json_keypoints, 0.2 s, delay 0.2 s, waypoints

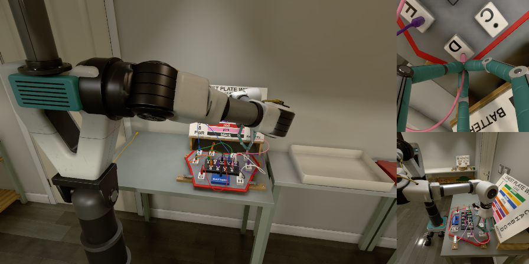R 610 -492 944, 7 -6 -100, 96 27 5, 2, tips 0 -5 199, 7 5 200, -6 5 200. Base. Camera -415 -365 1549, 88 12 -46, 14 -99 2
{"arm": {"points": [601.2, -484.5, 1063.1, 599.3, -495.0, 943.0, 620.1, -489.2, 944.2], "thumb": [0.0, -5.4, 199.0], "index": [6.7, 4.8, 200.4], "middle": [-6.4, 4.8, 200.4]}, "base": [0.0, 0.0, 0.000]}

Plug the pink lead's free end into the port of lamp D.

{"arm": {"points": [606.4, -489.8, 1057.8, 598.8, -494.0, 937.6, 618.5, -488.5, 937.9], "thumb": [0.0, -7.5, 200.0], "index": [4.7, 0.8, 198.3], "middle": [-5.4, 1.8, 198.4]}, "base": [0.0, 0.1, 0.000]}
